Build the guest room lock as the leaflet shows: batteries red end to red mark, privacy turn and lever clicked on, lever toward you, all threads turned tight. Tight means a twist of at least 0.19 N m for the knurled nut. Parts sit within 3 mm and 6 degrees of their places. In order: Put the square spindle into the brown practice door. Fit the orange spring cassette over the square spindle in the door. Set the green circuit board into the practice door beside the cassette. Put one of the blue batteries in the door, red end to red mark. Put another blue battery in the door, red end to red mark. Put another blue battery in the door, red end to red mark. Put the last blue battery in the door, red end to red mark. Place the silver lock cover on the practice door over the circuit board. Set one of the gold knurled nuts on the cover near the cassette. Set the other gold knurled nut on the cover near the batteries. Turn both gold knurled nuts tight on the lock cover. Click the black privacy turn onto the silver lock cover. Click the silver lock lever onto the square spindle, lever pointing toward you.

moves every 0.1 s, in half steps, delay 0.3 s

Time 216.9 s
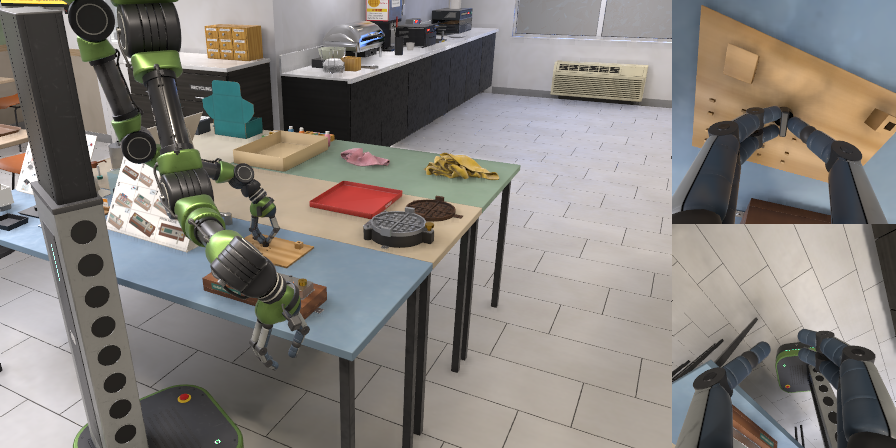C524 R472679487501600500417500444030t500476646i512523647m488523646e418619553 L438722713500600500597500476006t500512646i512489647m488488647e348628688

Lt500484492i500513494m500512494
hold
Lm500512495
hold
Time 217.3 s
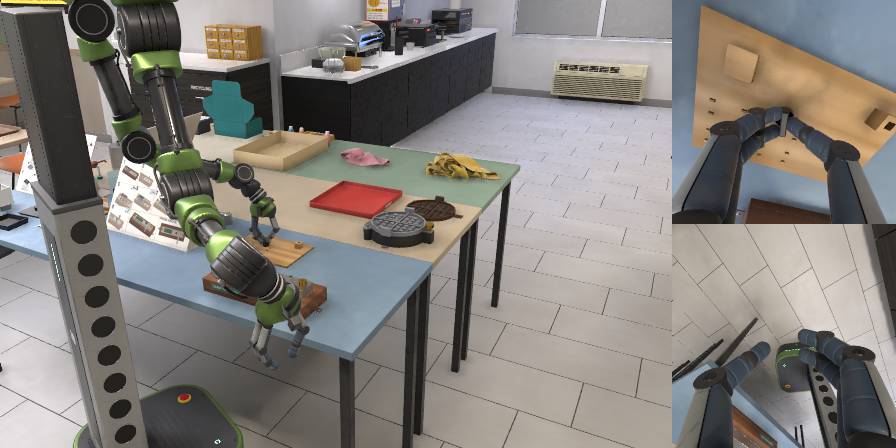C524 R472679487501600500417500444030t500476646i512523647m488523646e418619553 L438722713500600500597500476003t500510645i512490646m488490647e348628688

hold
L497488501
L497476496498504499500
L500462482498520499500
L506454463500540500500
L511454440500568500500
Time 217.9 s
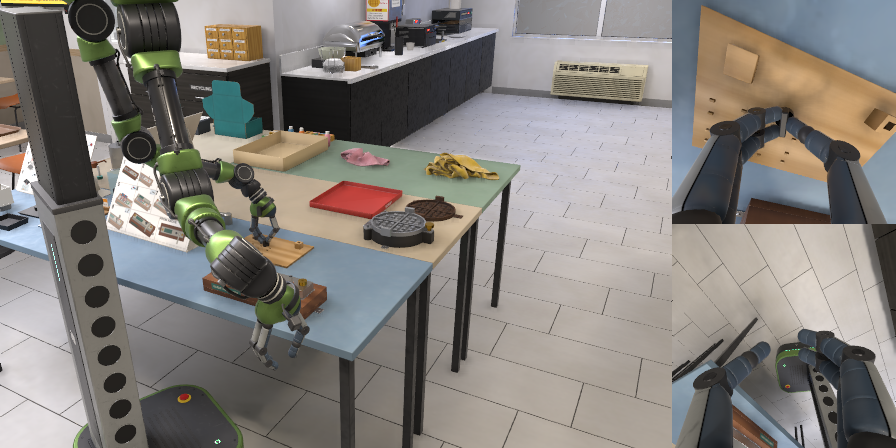C524 R472679487501600500417500444030t500476646i512523647m488523646e418619553 L438722713500600500597500476003t500510645i512490646m488490646e348628688

L513458426500592500500
L516464421500610500500
L515468422498618499500
L515472427498622499500
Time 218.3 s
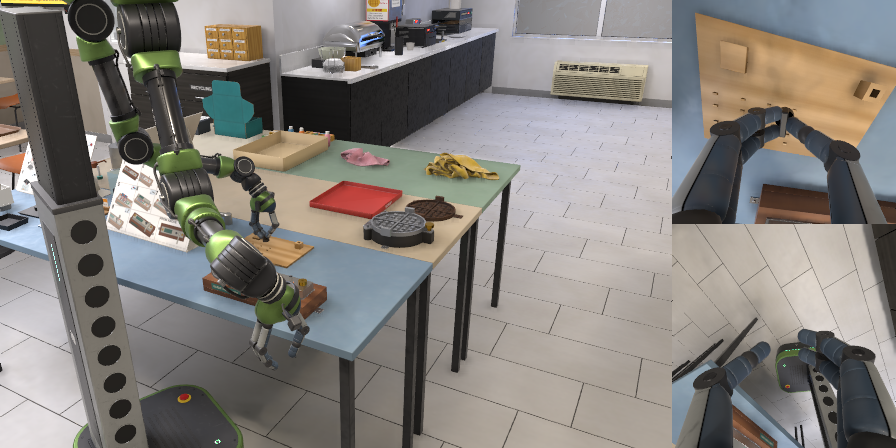C524 R472679487501600500417500444030t500476646i512523647m488523646e418619553 L439715709500600500593500462003t500510645i512490646m488490646e347629687

L514476429498624499500
L513478432497624501500
L512480434499624502500
L512480437499624502500
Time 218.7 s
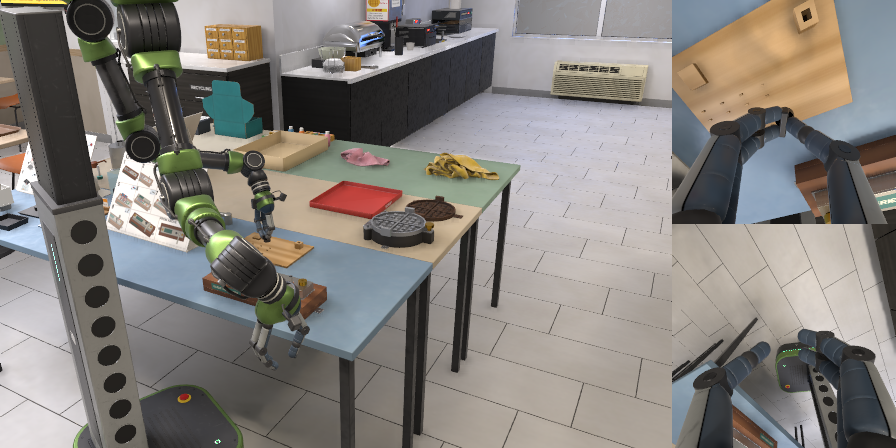C524 R472679487501600500417500444030t500476646i512523647m488523646e418619553 L442709695501600501544500410003t500510645i512490646m488490646e354627688

L512480437499624502500
L512482437499622502500
L510482438501622498500
L509484439505618487500
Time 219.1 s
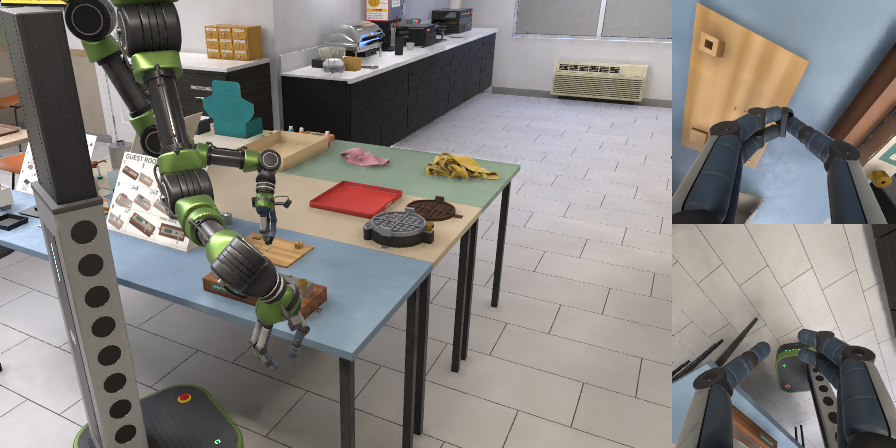C524 R472679487501600500417500444030t500476646i512523647m488523646e418619553 L444706683501600500473501404003t500510645i512490646m488490646e367623687

L506484440507616474500
L505486442508616471500
L504486444508618475500
L506486445511620488500
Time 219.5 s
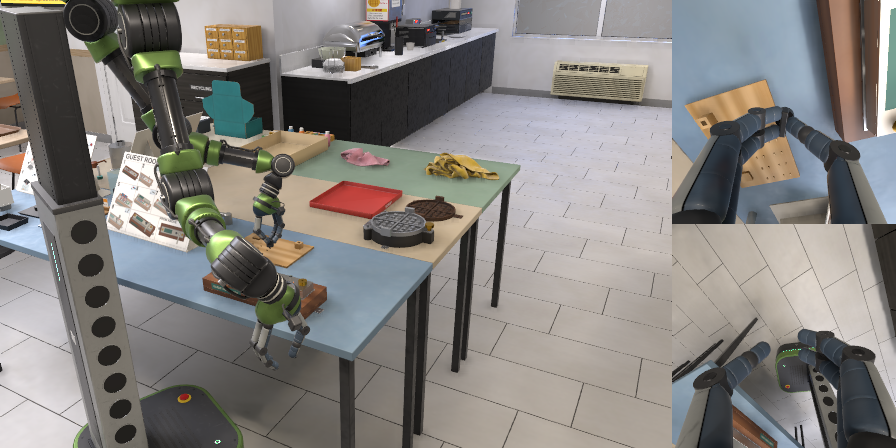C524 R472679487500600500417500444030t500476646i512523647m488523646e418619553 L447703673504600500416503446003t500510645i512490646m488490646e378618682

L511488443512618502500
R500500500 L514488442515614519500
L516488438516610531500
L515488436516612526500
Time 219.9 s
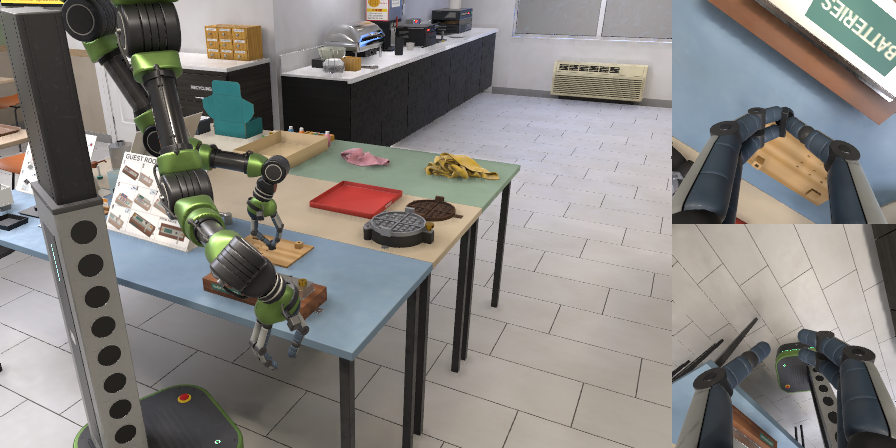C524 R472679487501600500417500444030t500476646i512523647m488523646e417619554 L449701663518598497402518513003t500510645i512490646m488490646e373620675

L513486432511616513500
L510488429505620503500
L507488425503622499500
L510490420501620498500t500487494i500513494m500513494
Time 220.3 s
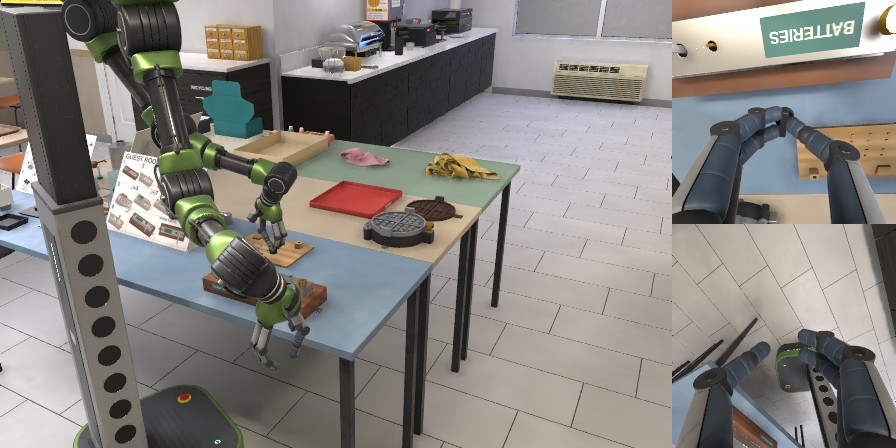C524 R473680486500600500417500444030t500476646i512523647m488523646e418619553 L452699653503600498431503572003t500510645i512490646m488490646e385612665

L515494415501614498500
L515500418501600498500
L514506424501582498500
L511510445500552500500
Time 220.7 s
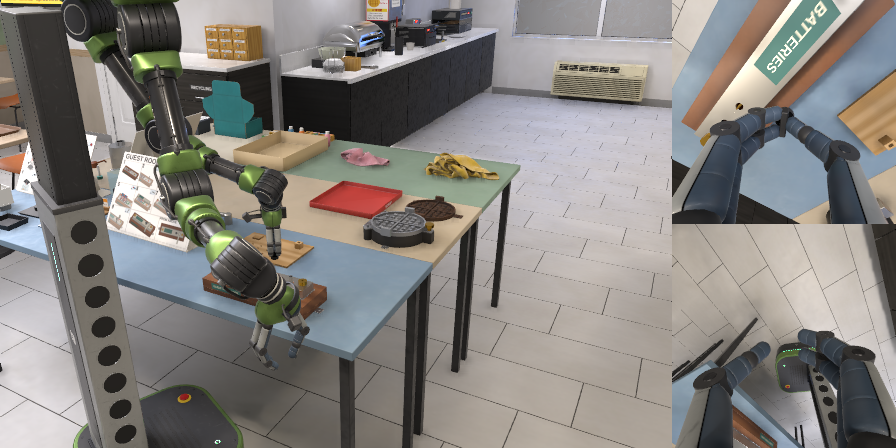C524 R472679486501600500417500444030t500476646i512523647m488523646e417619554 L454697640500600500495500600003t500510645i512490646m488490646e381613658

L504510466
L501508485
L499506493
hold
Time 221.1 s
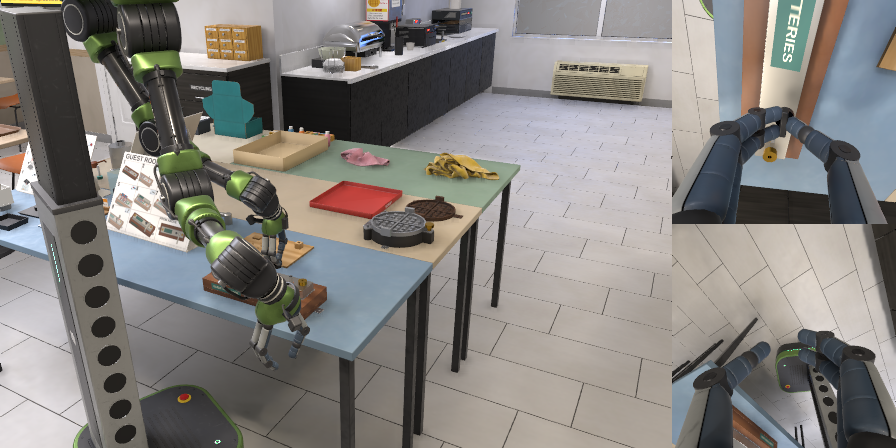C524 R472680486501600500417500444030t500476646i512523647m488523646e418619553 L457698627500600500545500589002t500510645i512490646m488490646e379612653

L498500499
L498500499498500499500
hold
hold
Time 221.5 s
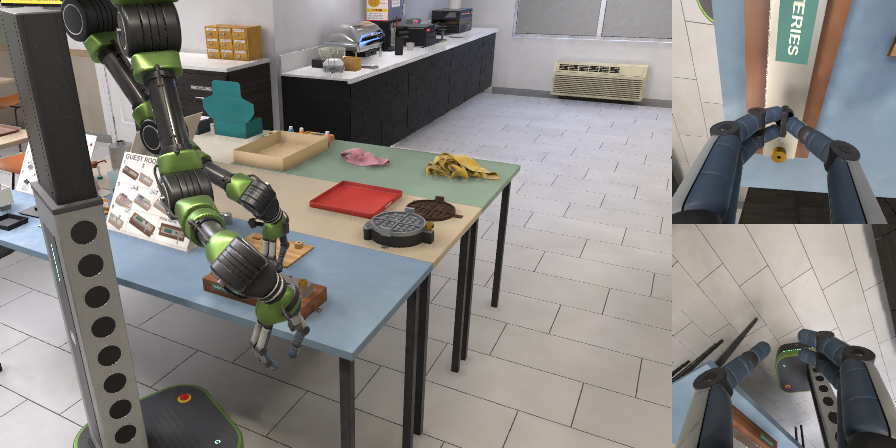C524 R472679486501600500417500444030t500476646i512523647m488523646e417619554 L457700625500600500548500588002t500510645i512490646m488490646e381610651

hold
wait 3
L499500502496500503500
L500504504495502506500
L502506505491502509500
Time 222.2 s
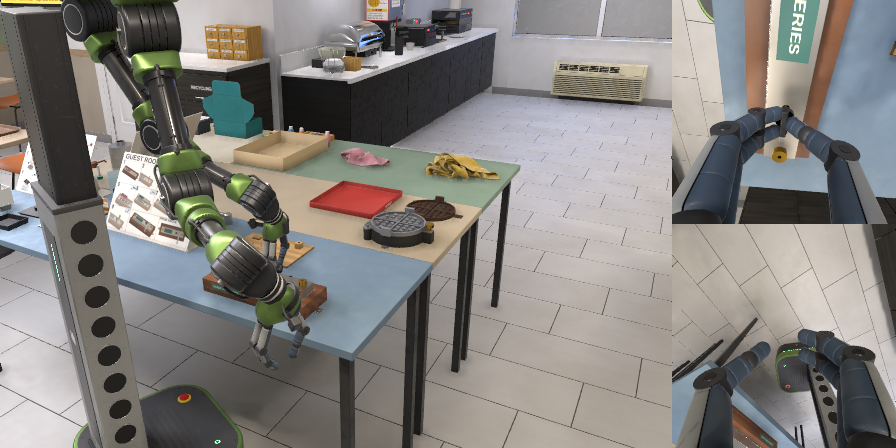C524 R472679486501600500417500444030t500476646i512523647m488523646e418619554 L457700624500600499548501588002t500510645i512490646m488490646e381611651

L501508507490502511500
L499510506
L498510504495500504500
L497510501
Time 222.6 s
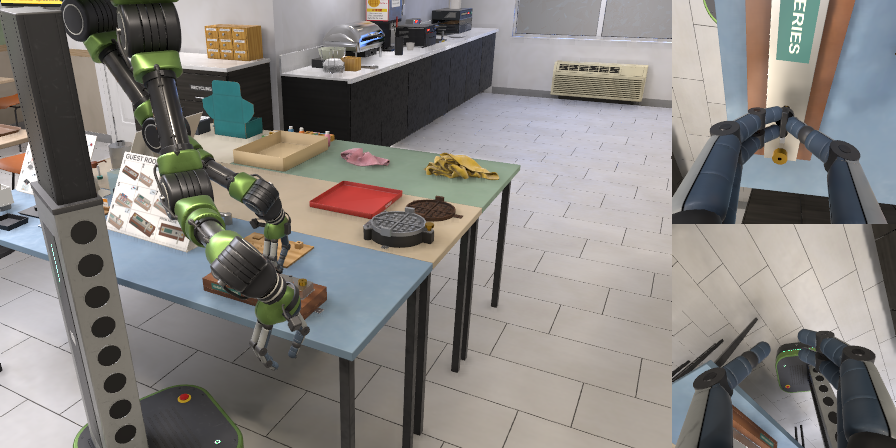C524 R472679486501600500417500444030t500476646i512523647m488523646e418619554 L458701625496600496548505587002t500510645i512490646m488490646e382610652

L498508499
L496508500
L495508502
L497506501
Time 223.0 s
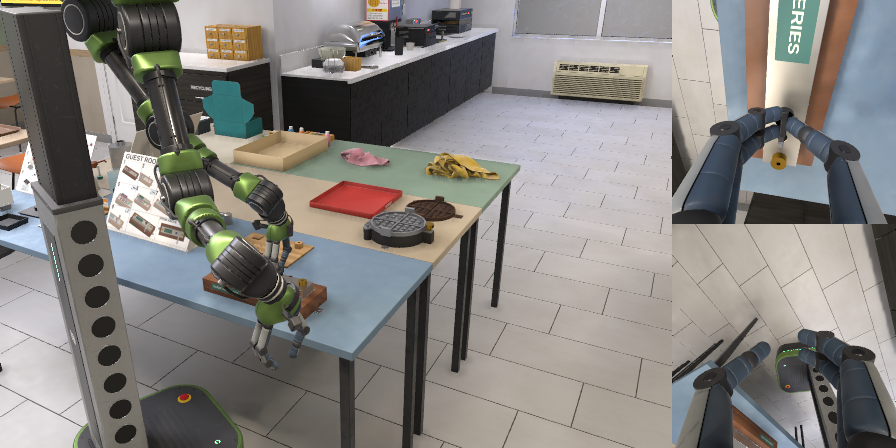C524 R472679486501600500417500444030t500476646i512523647m488523646e418619554 L458703625493600493548509587002t500510645i512490646m488490646e385608652

L497506501
L497506501
L497506501
hold
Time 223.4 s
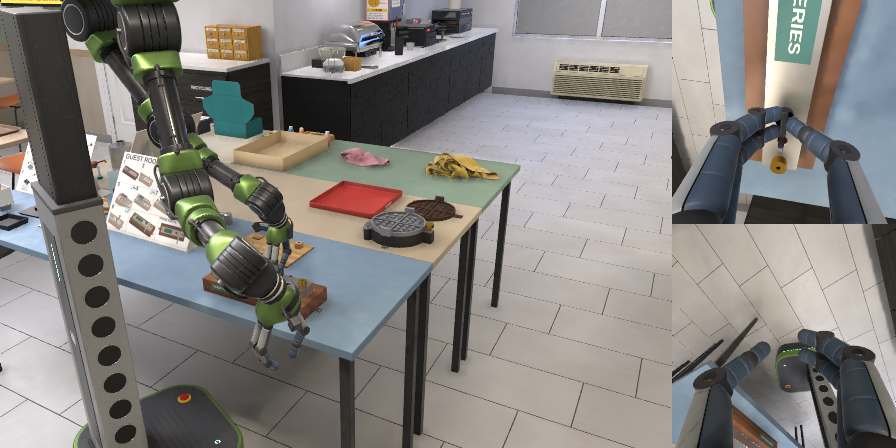C524 R472679486501600500417500444030t500476646i512523647m488523646e418619554 L458705625493600493548509587002t500510645i512490646m488490646e386607651

hold
hold
hold
L497502501
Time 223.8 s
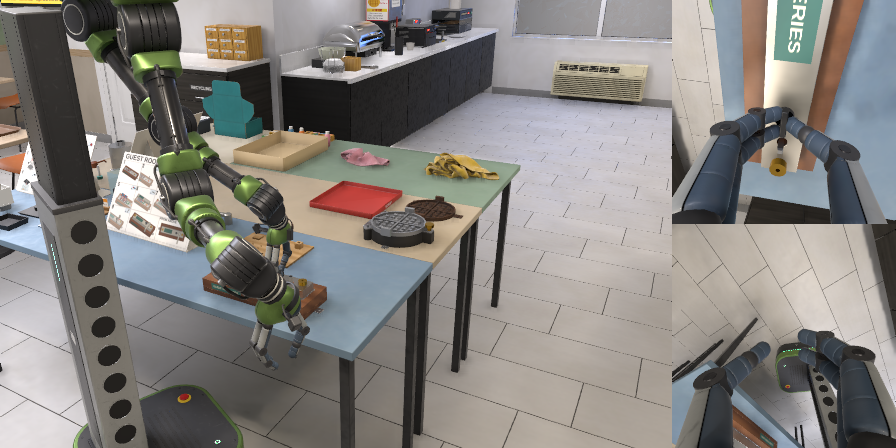C524 R472679486501600500417500444030t500476646i512523647m488523646e418619554 L458706625493600493548509587002t500510645i512490646m488490646e388605650

L497506501
L496508503
L496510503
L496512503
L495514502
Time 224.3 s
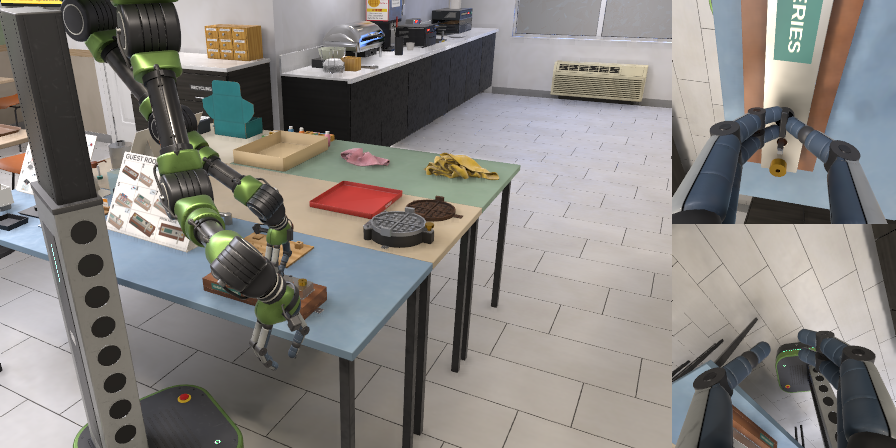C524 R472679486501600500417500444030t500476646i512523647m488523646e418619554 L458706625493600493548509587002t500510644i512490646m488490646e388605650

L495514502
L496514500t500487494i500513495m500512495
hold
L495514502
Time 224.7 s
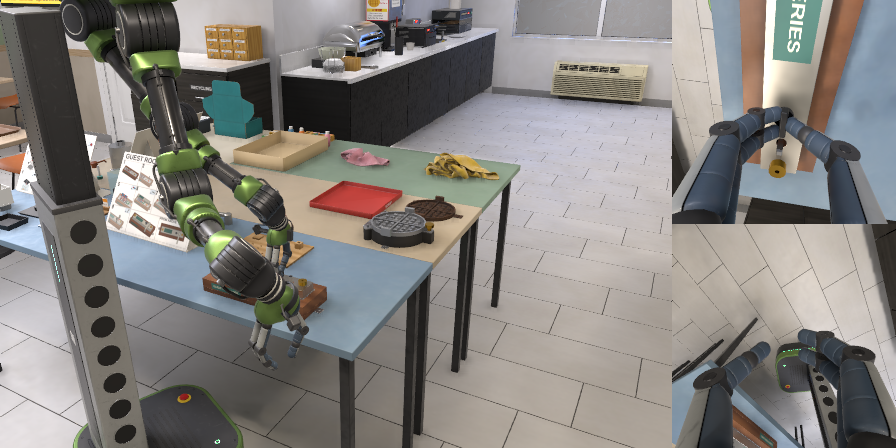C524 R472679486501600500417501444030t500476646i512523647m488523646e418619553 L458706625494600493548509587002t500509644i512490646m488490646e390603649

R502500501
L495514502
hold
hold
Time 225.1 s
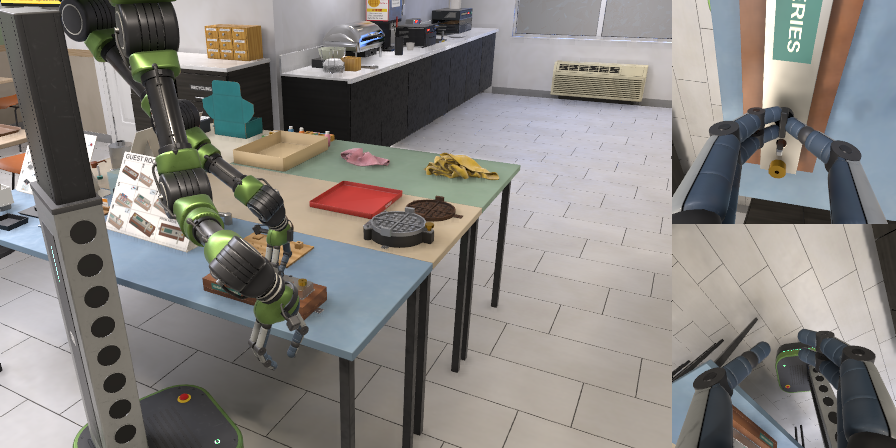C524 R472679486501600500417501444030t500476646i512523647m488523646e418619553 L458706625493600494548509587002t500509643i512490646m488490646e391601648

hold
L497508501
L496500500
L496496500
L495492502
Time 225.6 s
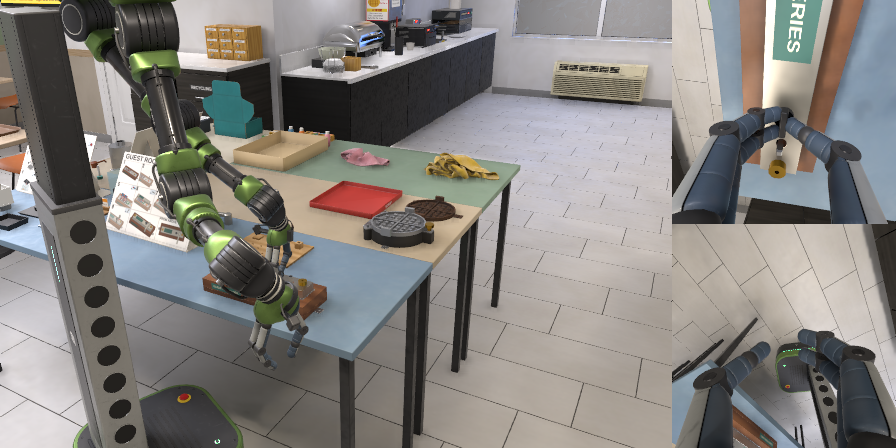C524 R472679486501600500417501444030t500476646i512523647m488523646e418619553 L458706625493600494548509587002t500509643i512490646m488490646e391601648

L497490501
L497490501
hold
hold
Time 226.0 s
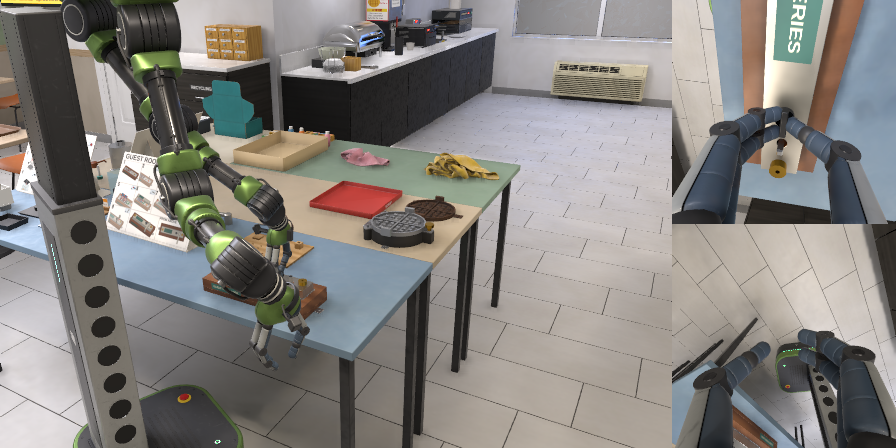C524 R472680486501600500417500444030t500476646i512523647m488523646e418619553 L458706625493600493548509587003t500510644i512490646m488490646e388605650

hold
L496498500
hold
hold
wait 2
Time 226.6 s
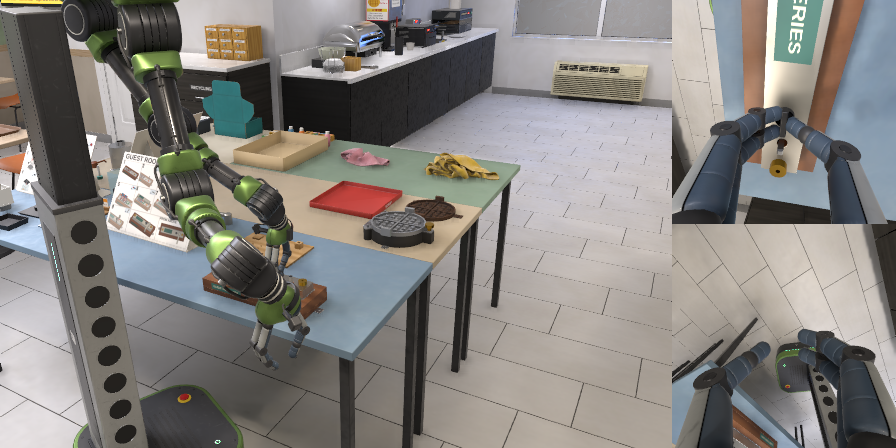C524 R472679486501600500417500444030t500476646i512523647m488523646e417619554 L458706625493600493548509587003t500510644i512490647m488490646e387606651

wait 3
Li500512495m500511496
Lt500493497i500506498m500505498
Lt500501500i500499500m500499500
Lt500502500i500498500m500498500
Lt500503500i500497500m500497500
Lt500503500i500496500m500496500
Lt500505500i500494500m500495500
hold
Lt500504501
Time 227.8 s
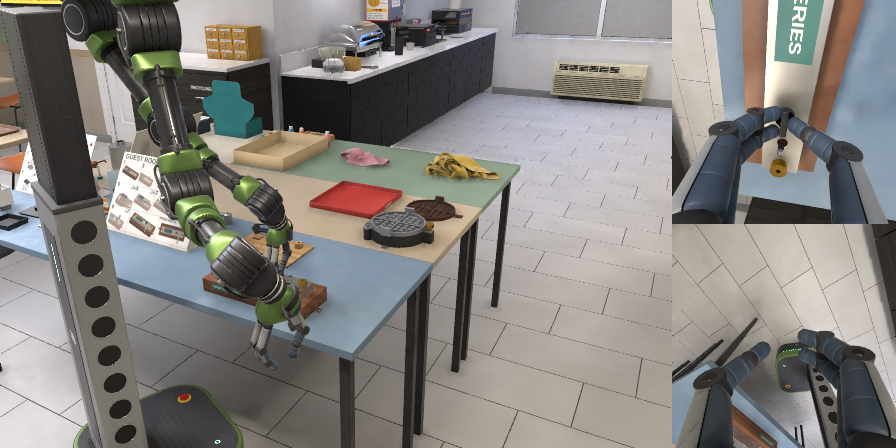C524 R472679486501600500417500444030t500476646i512523647m488523646e417619554 L458706625493600493548509587007t500513645i512489647m488488646e387606650

hold
Lm500499500
L499490502
L499476502t500501500i500499500m500499500
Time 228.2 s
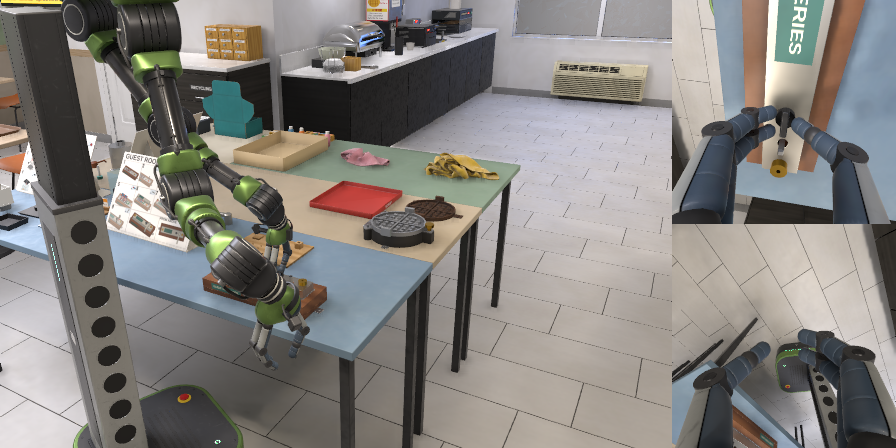C524 R472679486501600500417500444030t500476646i512523647m488523646e417619554 L458706625493600493548509587017t500518645i512483647m488483646e387606650

L504464513500496500500t500509500i500491500m500491500
L510454532500492500500
L522458566500478500500
L532464600500462500500
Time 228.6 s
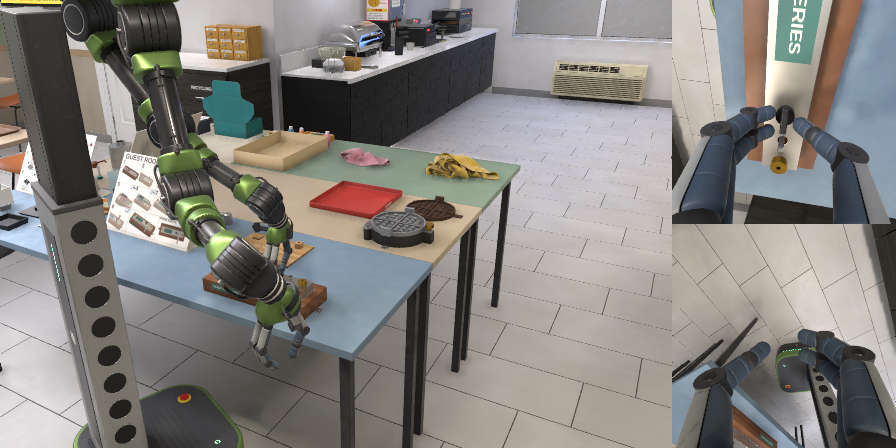C524 R472680486501600500417500444030t500476646i512523647m488523646e417619554 L458705625493600493548509587019t500519645i512483647m488483646e386607651

L534476630503446499500
L534482648503432499500
L526486655503420499500
L518488658503412499500
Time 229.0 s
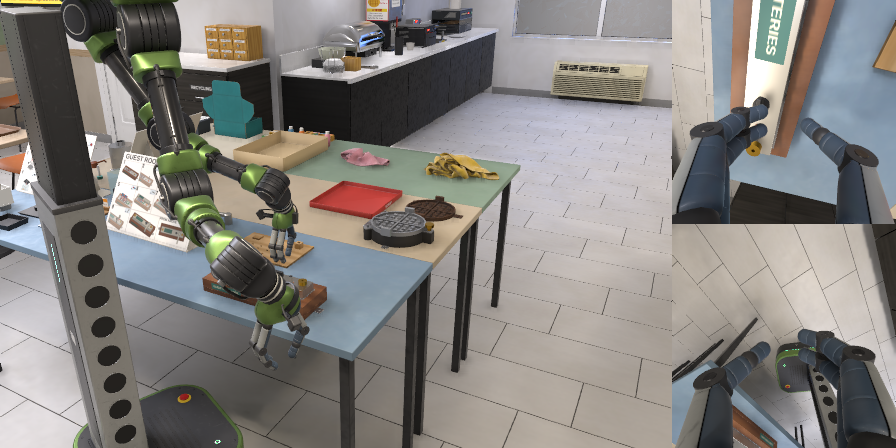C524 R472679486501600500417501444030t500476646i512523647m488523646e417619554 L461698634494600492538509592036t500527646i512474647m488474646e384610657

L506492658504404500500
L496494660504400500500
L487494660504394502500
L476496659504390502500
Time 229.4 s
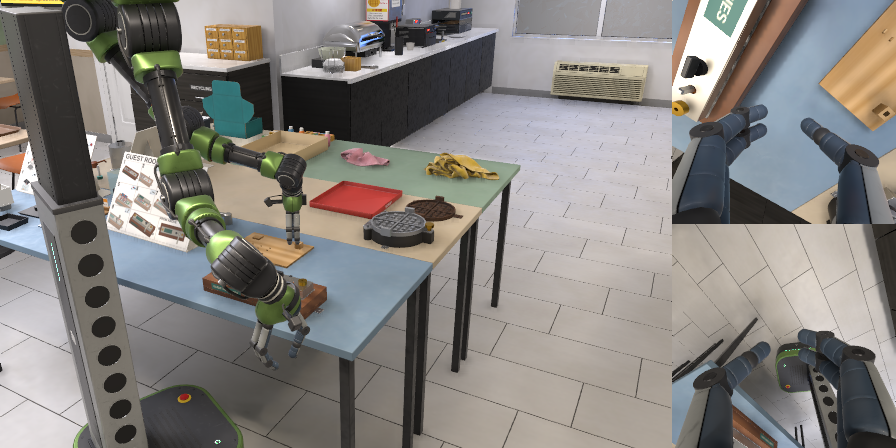C524 R472680487501600500417500444030t500476646i512523647m488523646e417619554 L467695663499600492488508599036t500527646i512474647m488474646e389609667

L466498658504386502500
L456498655504384502500
L445500650502384501500
L436500642503388499500
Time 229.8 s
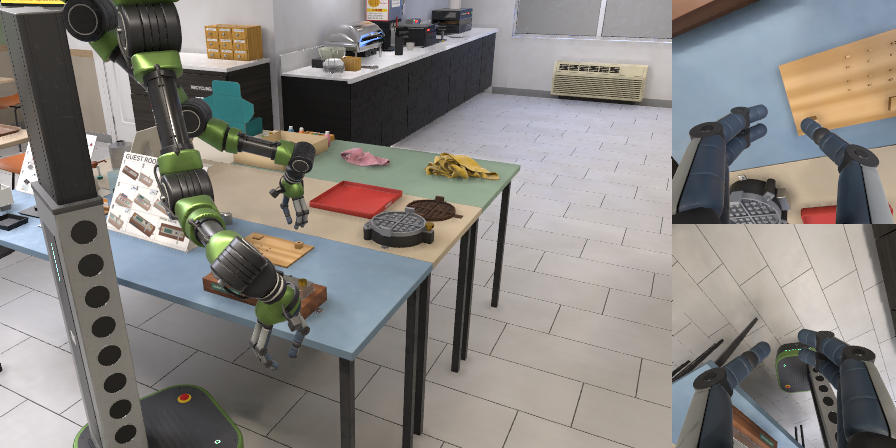C524 R472679486501600500417500444030t500476646i512523647m488523646e417619553 L466695687503600494438507578036t500527646i512474647m488474646e394606679

L429502628501396489500
L428504614504406475500
L422504604506410467500
L410504604506402471500
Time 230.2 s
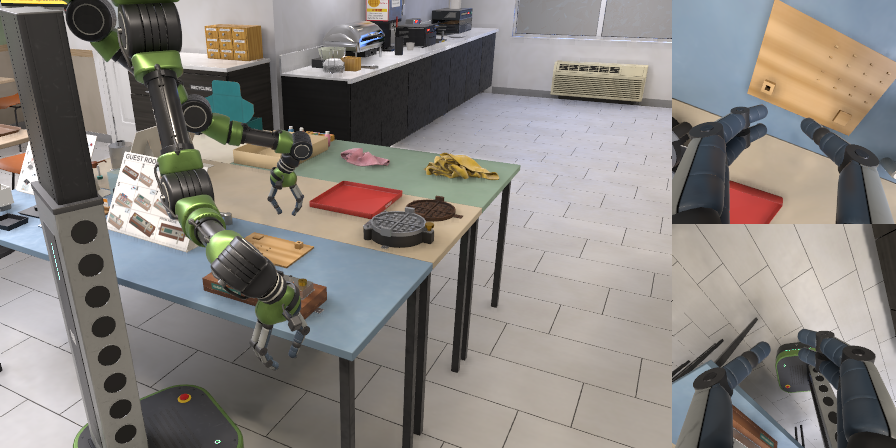C524 R472679487501600500417500444030t500476646i512523647m488523646e418619553 L457695716506600499401506514036t500527646i512474647m488474646e393607694

L398506610500394482500
L390508612493390492500
L383512608488394498500
L376514600486402502500
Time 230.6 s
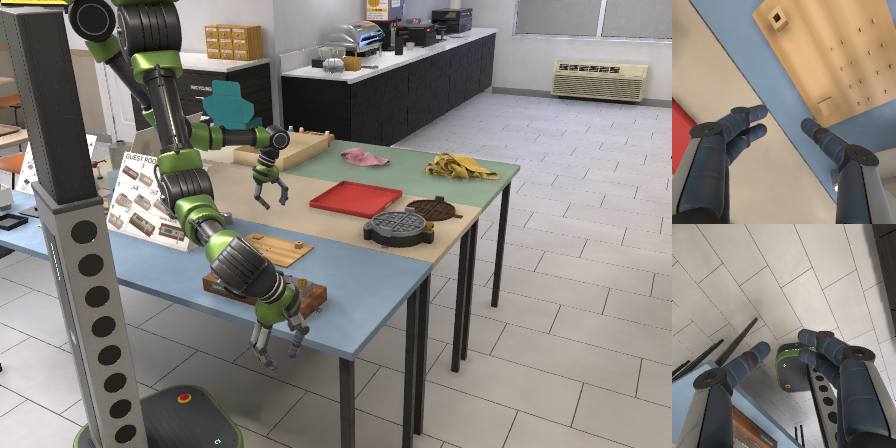C524 R472679486501600500417501444030t500476646i512523647m488523646e418619553 L443696735520597509412522459036t500527646i512474647m488474646e374618700

L372516591487410504500
L367516582488422505500
L374518570487436507500
L388520555483454511500
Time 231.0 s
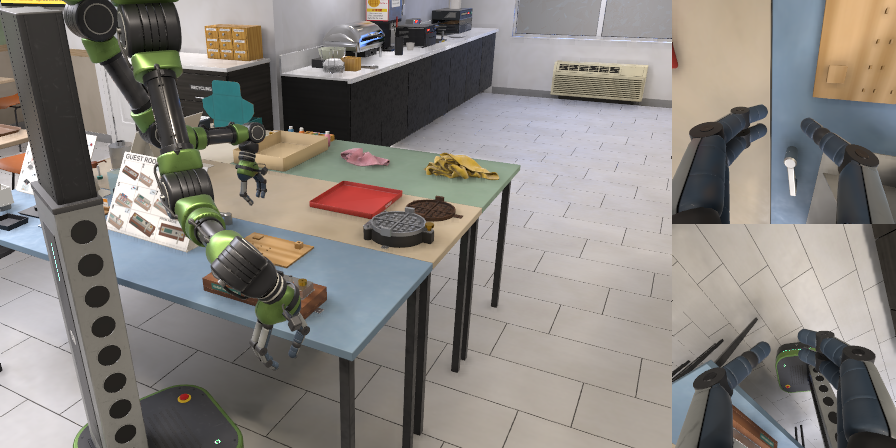C524 R472679487500600500417500444030t500476646i512523647m488523646e418619553 L424698753514598513453519414036t500527646i512474647m488474646e361622705

L413520543480472512500
L442518529483486511500
L465514516486496509500
L483508507
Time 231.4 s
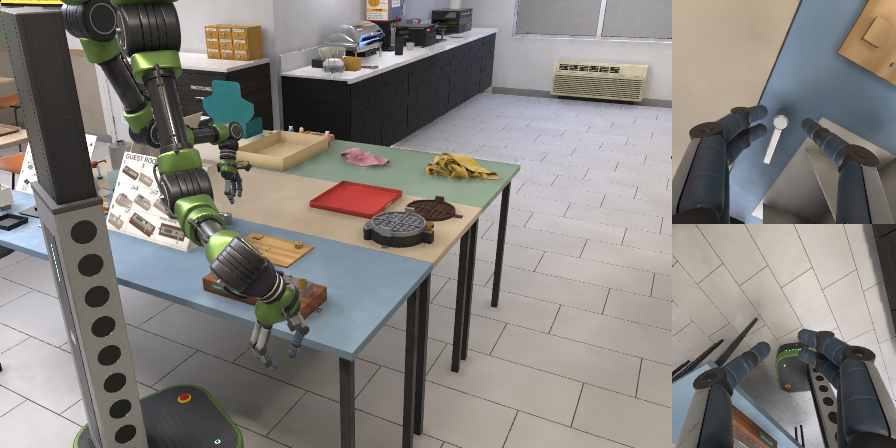C524 R472679486501600500417501444030t500476646i512523647m488523646e418619553 L405701763507599510484511402036t500527646i512474647m488474646e353623709

L490504502496502503500
L495500502499502502500
L496500500
hold
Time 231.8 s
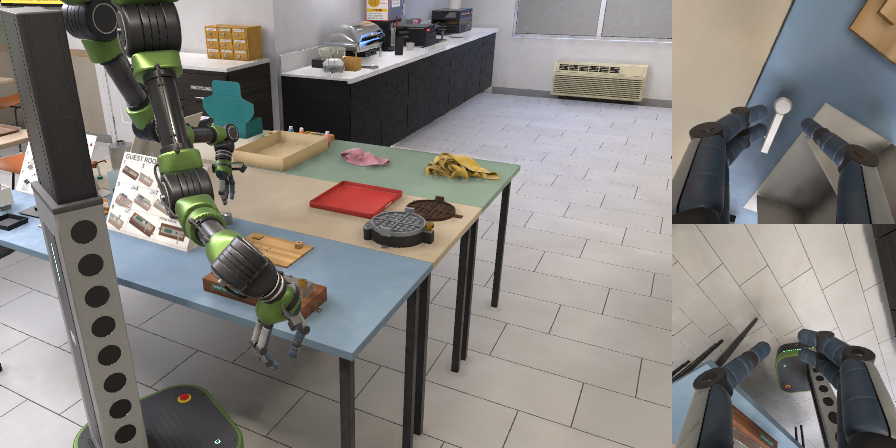C524 R472679487500600500417500444030t500476646i512523647m488523646e418619553 L397704767501600501489501401036t500527646i512474647m488474646e354621715

hold
hold
L497506501
L497512501
L496526500
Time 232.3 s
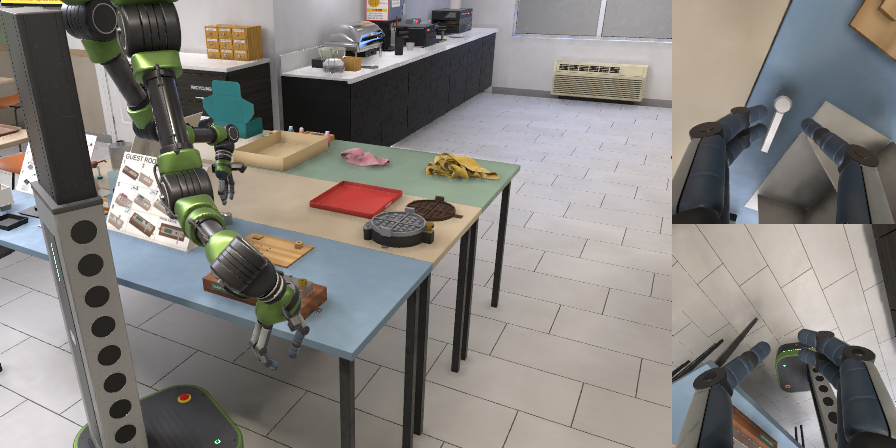C524 R472679487501600500417500444030t500476646i512523647m488523646e418619553 L397704767500600500489500401036t500527646i512474647m488474646e354621716

L496540500498502499500
L496552500
L497556501498504499500
L497552501
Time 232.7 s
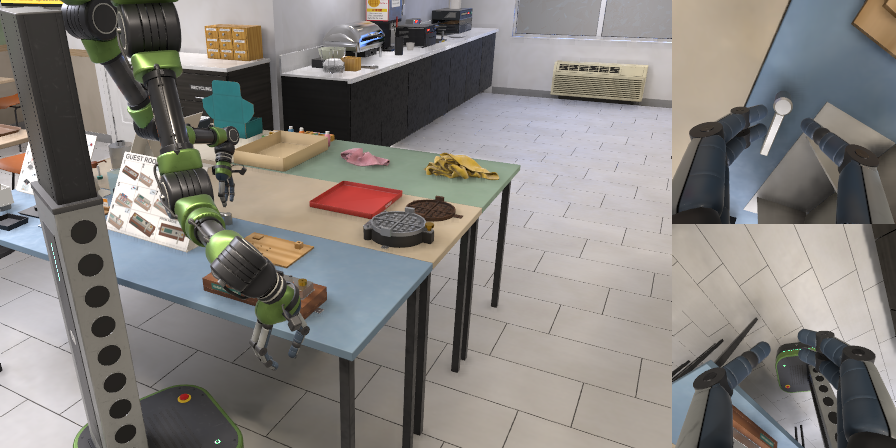C524 R472679487501600500417500444030t500476646i512523647m488523646e418619553 L397707767500600500488500401036t500527646i512474647m488474646e355620716

L497540501
L498528499
L496518498
L498510499
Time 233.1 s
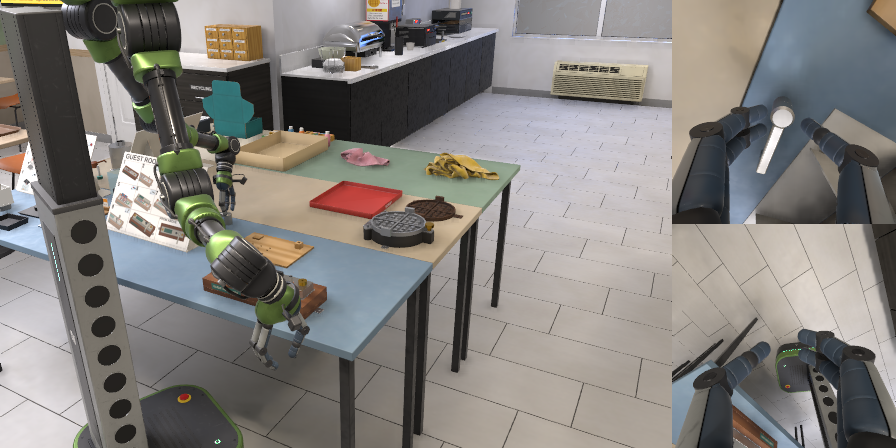C524 R472679487501600500417500444030t500476646i512523647m488523646e418619553 L396716767500600499487499401036t500527646i512474647m488474646e358617722

hold
hold
Lt500496500i500505500m500504500
Lt500495500i500506500
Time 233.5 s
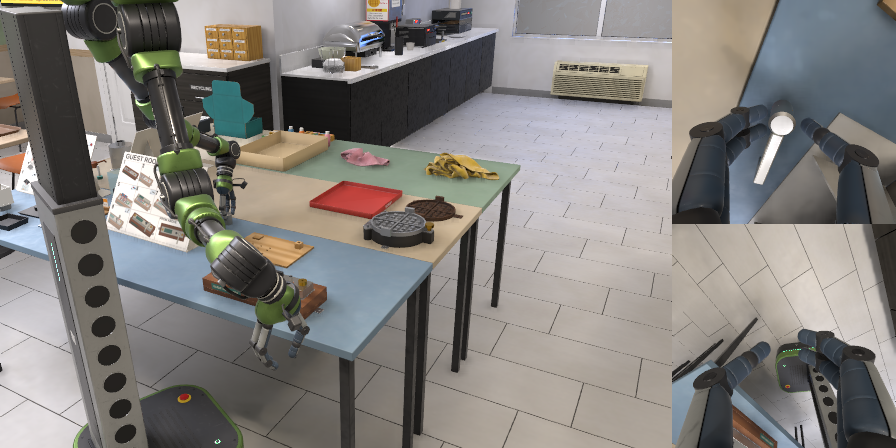C524 R472679487501600500417500444030t500476646i512523647m488523646e418619553 L396719767500600499487499401036t500527646i512474647m488474646e360614725

L497500501t500495500m500505500
Lt500495500i500506500m500505500
Lt500495500i500506500m500504500
Lt500495500i500506500m500505500
Lt500496499i500504499m500502500
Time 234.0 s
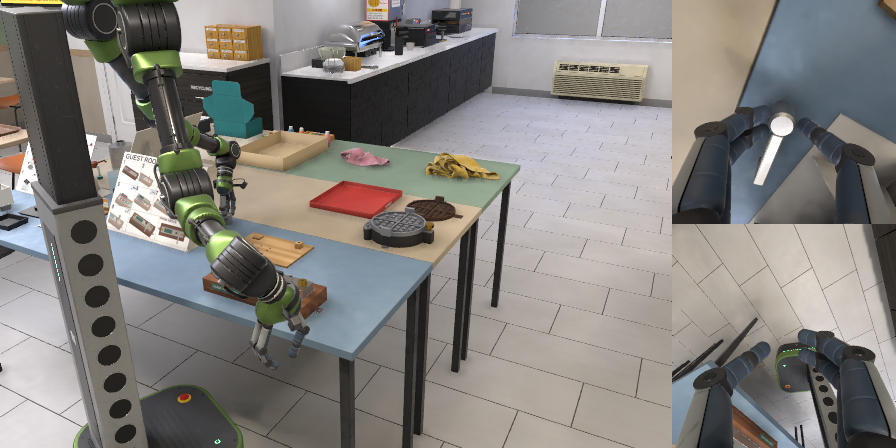C524 R472679487501600500417500444030t500476646i512523647m488523646e418619553 L396720767500600499487499401028t500523646i512478647m488477646e360614726

Lt500489495i500509496m500508497
Lt500481491i500515493m500514494
Lt500479491i500517493m500516494
Li500518493
hold
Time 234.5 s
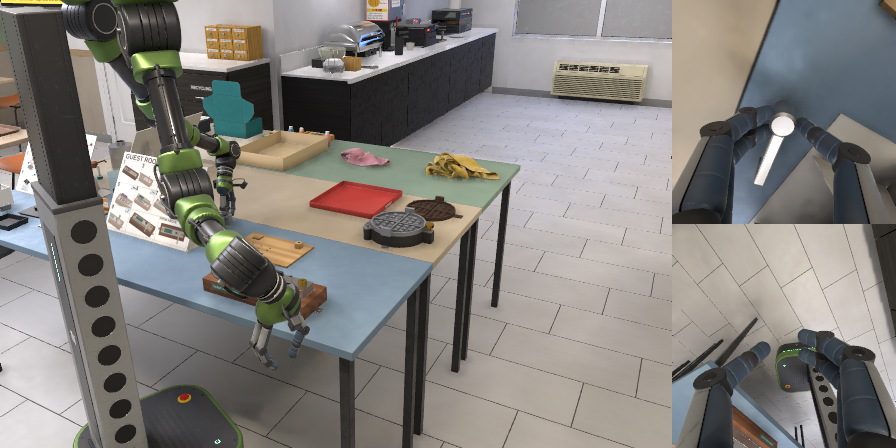C524 R472679487501600500417500444030t500476646i512523647m488523646e418619553 L396720767500600499487499401022t500520646i512481647m488480647e361614726

hold
L498488499
L501478498500502500500
L522468491500510500500
L549464480500520500500
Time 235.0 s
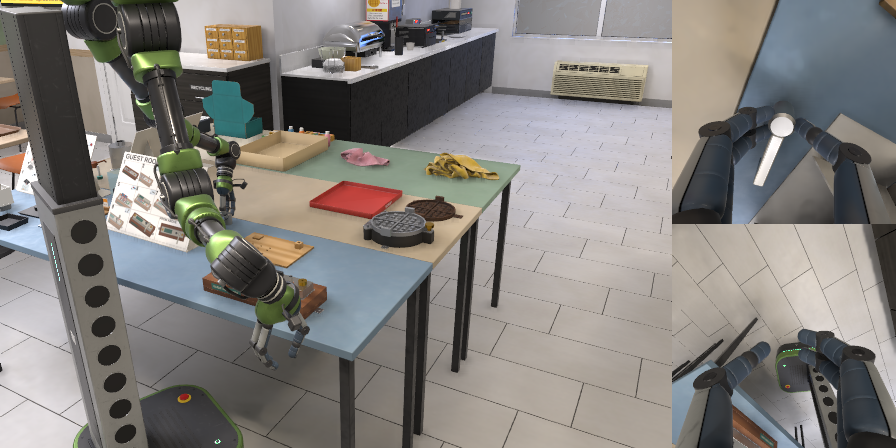C524 R472679487501600500417500444030t500476646i512523647m488523646e418619553 L396720767500600499486499401020t500519644i512481647m488481646e361614726

L582460464500540500500
L605462449500560500500
L621464436500580500500
L626466426500594500500
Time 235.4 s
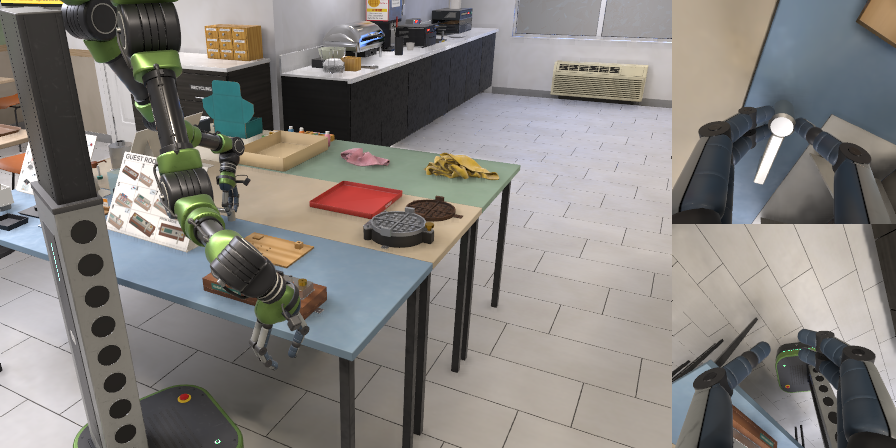C524 R472679487501600500417500444030t500476646i512523647m488523646e418619553 L400715766500600499482499402020t500519644i512481647m488481646e361616722

L625466416504604497500
L619468409505612496500
R496498500500500500500 L609472403505616496500
L601472404505618496500
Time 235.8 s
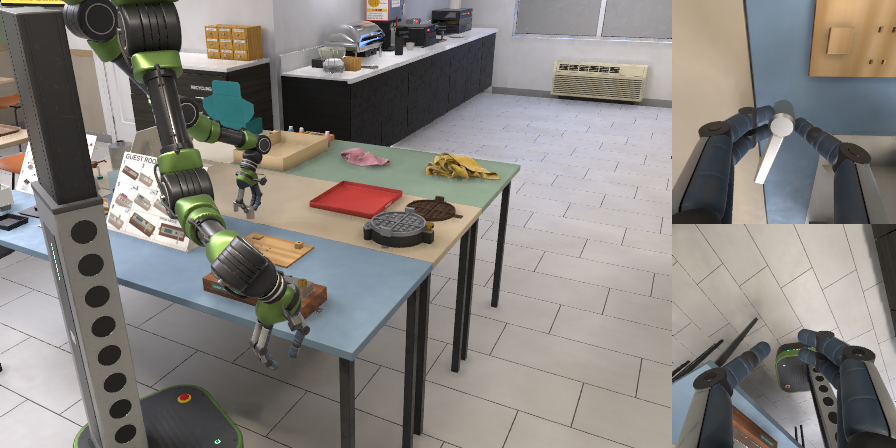C524 R472679487500600500417500444030t500476646i512523647m488523646e418619553 L419710756500600500443500418020t500519644i512481647m488481646e374611720

L593474402503620499500
L587474401502620501500
L579476399503620504500
L573478398502620505500
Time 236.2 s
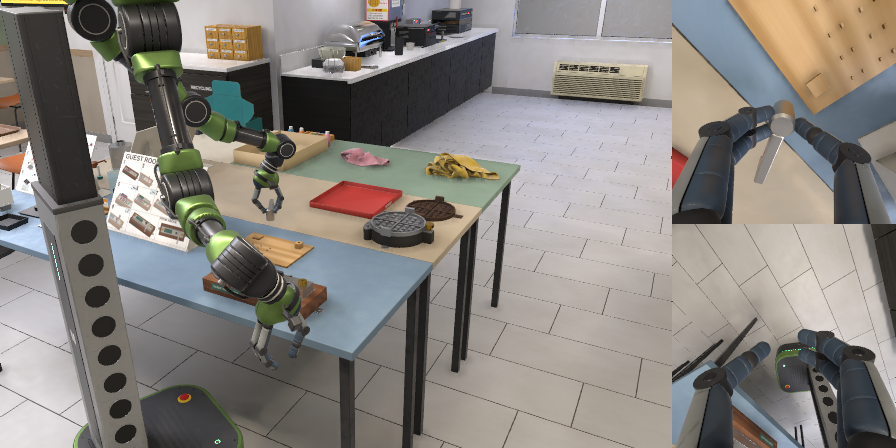C524 R472679486500600500417500444030t500476646i512523647m488523646e418619553 L439705740503600501404503472020t500519644i512481647m488481646e387607710

L568478395502620505500
L561478394500620504500
L552480390501618503500
L546480389499618502500
